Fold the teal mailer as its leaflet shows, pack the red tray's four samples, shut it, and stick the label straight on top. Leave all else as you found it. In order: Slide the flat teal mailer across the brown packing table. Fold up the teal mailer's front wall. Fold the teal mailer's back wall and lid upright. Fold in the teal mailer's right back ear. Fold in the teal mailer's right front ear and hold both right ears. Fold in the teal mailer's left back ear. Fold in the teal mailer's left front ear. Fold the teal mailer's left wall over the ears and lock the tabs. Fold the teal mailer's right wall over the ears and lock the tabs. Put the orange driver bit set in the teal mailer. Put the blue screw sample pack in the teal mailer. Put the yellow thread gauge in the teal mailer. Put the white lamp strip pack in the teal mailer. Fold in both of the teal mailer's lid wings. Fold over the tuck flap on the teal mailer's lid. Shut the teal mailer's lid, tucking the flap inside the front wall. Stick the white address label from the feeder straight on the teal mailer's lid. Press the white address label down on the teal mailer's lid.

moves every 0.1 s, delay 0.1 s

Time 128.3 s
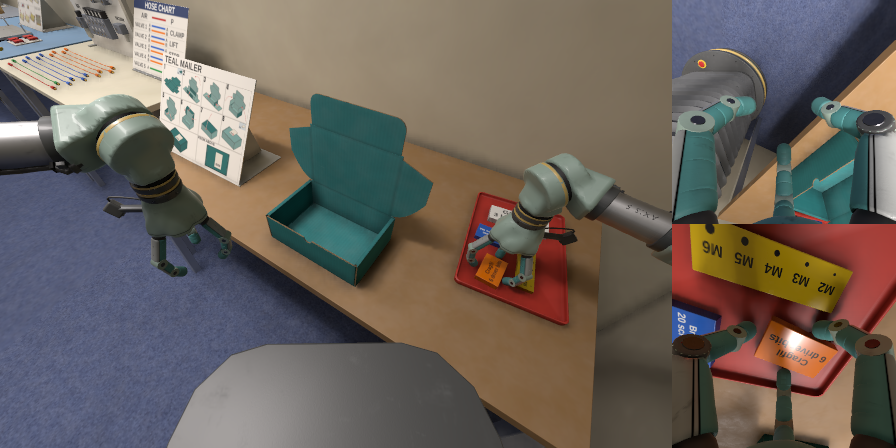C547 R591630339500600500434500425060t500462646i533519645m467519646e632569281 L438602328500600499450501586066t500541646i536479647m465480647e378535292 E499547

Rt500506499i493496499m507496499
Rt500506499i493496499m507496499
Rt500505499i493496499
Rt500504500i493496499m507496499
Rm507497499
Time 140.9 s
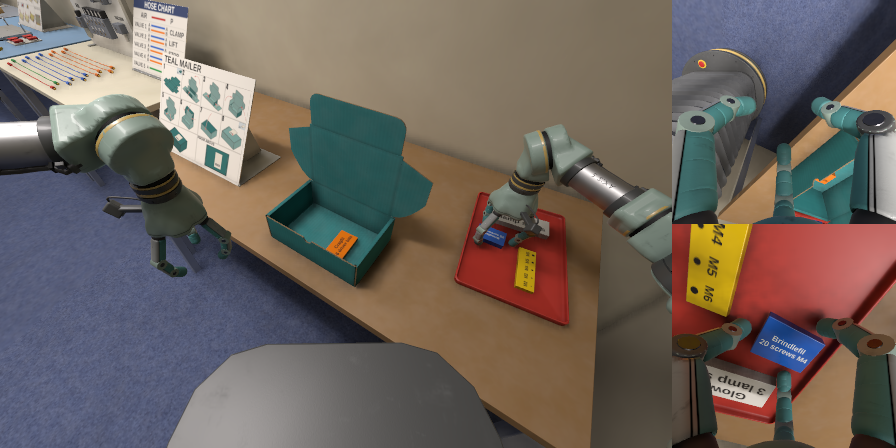C547 R599630362500600500417500555076t500454647i540523647m460523646e621573294 L438602327500600499450501586066t500541646i536479647m465480647e377534292 E499547

Ri499500500
R500502499t500504500i495497500m505497500
Rt500508499i491495499m509495499
Ri490495499m510495499
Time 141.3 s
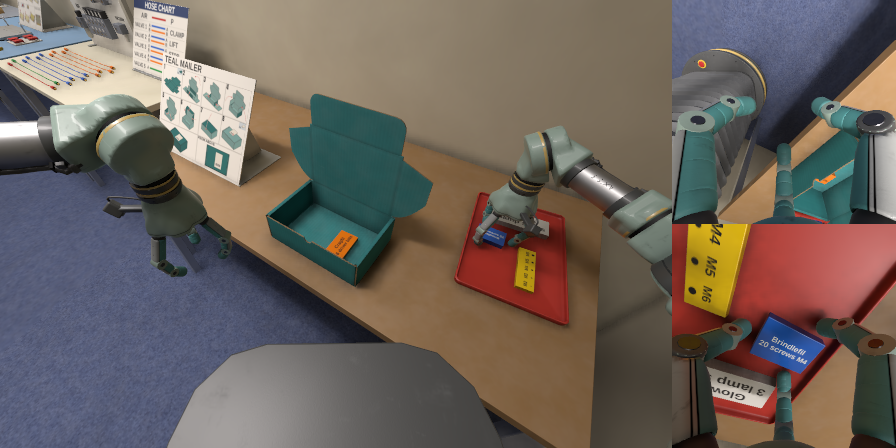C547 R600630362500600500416500555071t500456647i538521646m462521646e621573294 L438602328500600499450501586066t500541646i536479647m465480647e378535292 E499547

Rt500508499i490495499m509495499
Rt500507499i492496499m508496499
Rt500504500i496498500m503498500
Rt500505499i495497499m505497499
Rt500504500i496498500m504498500
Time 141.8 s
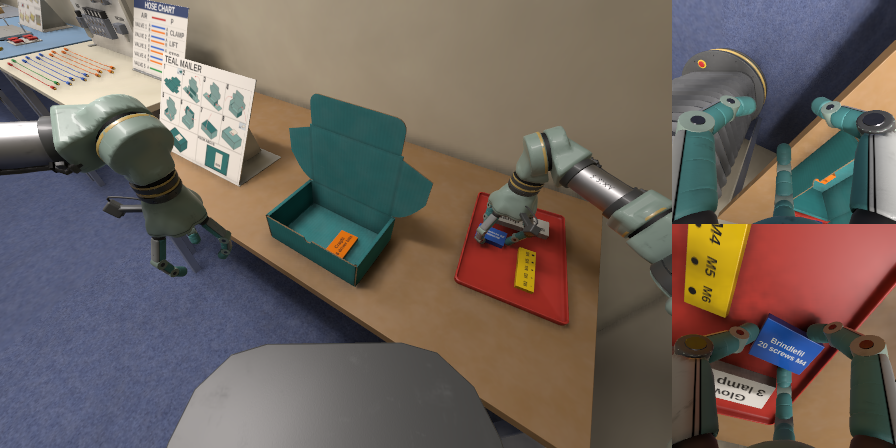C547 R600630362500600500417500555056t500463646i531518645m469518645e621573294 L438602328500600499450501586066t500541646i536479647m465480647e378535292 E499547

Rt500505499i494497499m505497499
Rt500506499i492496499m507496499
Rm508496499
hold
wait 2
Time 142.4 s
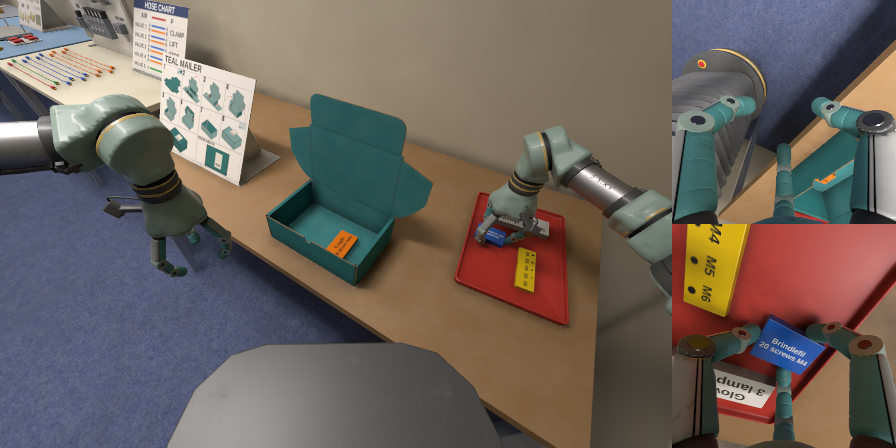C547 R600630362500600500416500555054t500465646i530517646m470517646e621573294 L438602328500600499450501586066t500541646i536479647m465480647e378535292 E499547

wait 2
R500499498
R500494498
R500485498
R500474499i492497498m508497498
R500463499
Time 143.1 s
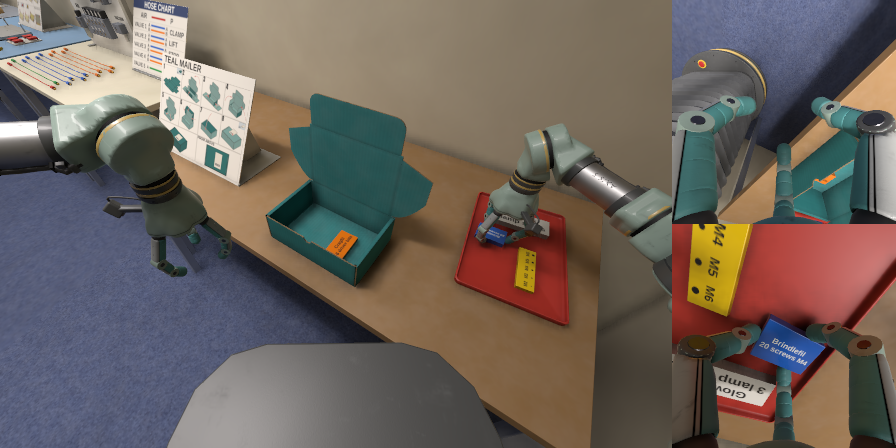C547 R599627362500600500416500555054t500465646i530517646m470517646e621571294 L438602327500600499450501586066t500541646i536479647m465480647e377534291 E499547

R500456498
R500460498
R499473499
hold
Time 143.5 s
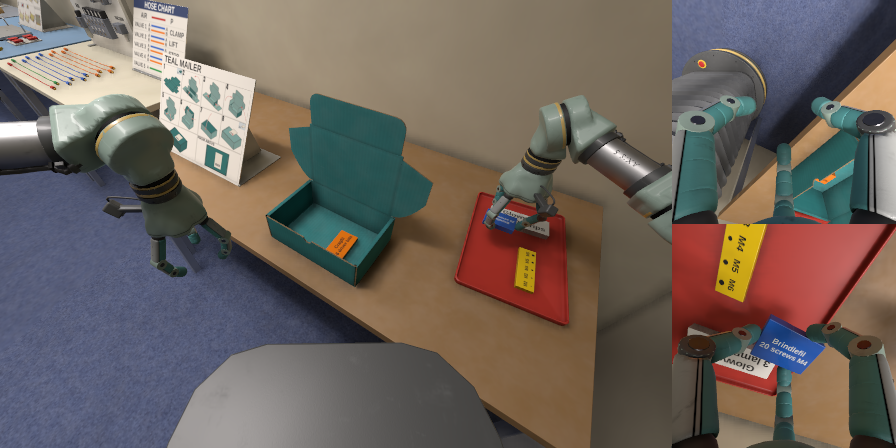C547 R600615361500600500416500555054t500465646i530517646m470517646e622566295 L438602327500600499450501586066t500541646i536479647m465480647e377534292 E499547

hold
R500498499
Ri491497498m509498498
hold
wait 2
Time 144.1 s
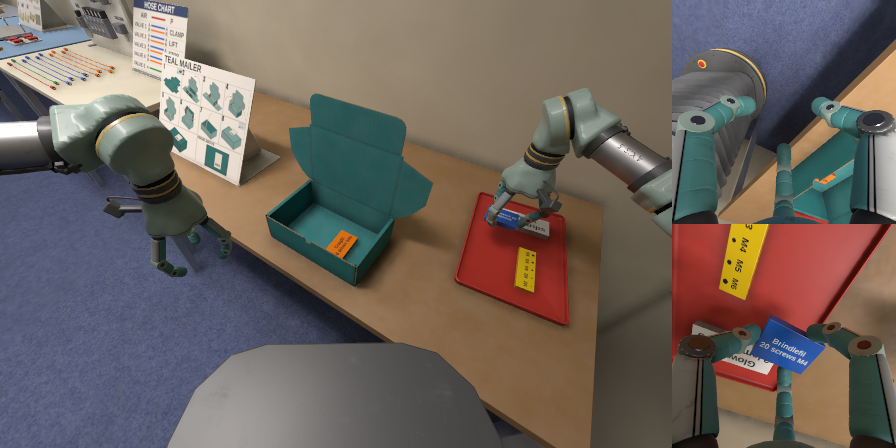C547 R600614361500600500416500555054t500465646i530518646m471518646e622564295 L438602327500600499450501586066t500541646i536479647m465480647e377534292 E499547

R500498499
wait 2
R495483492
R488471484
R475469470
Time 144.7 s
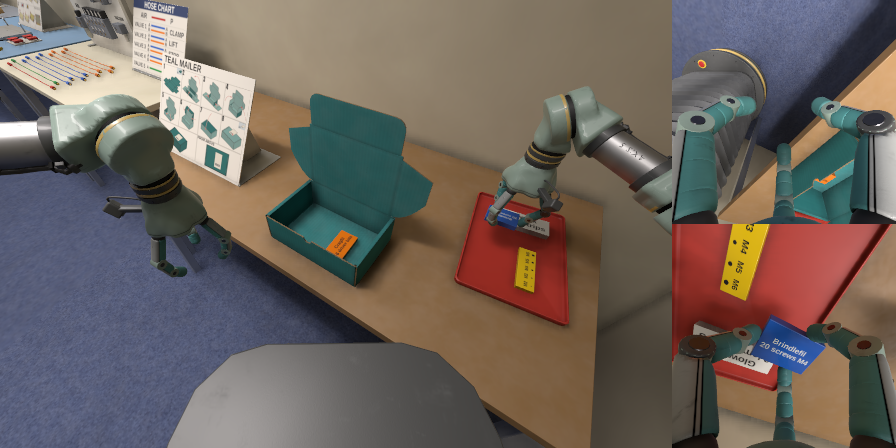C547 R598610360500600500416500555054t500465646i530518646m471518646e623562294 L438602327500600499450501586066t500541646i536479647m465480647e377534291 E499547

R465480457t500503499i490497497m509497497
R458490449
R456495446
R455496445t500503500i491498498e505505493
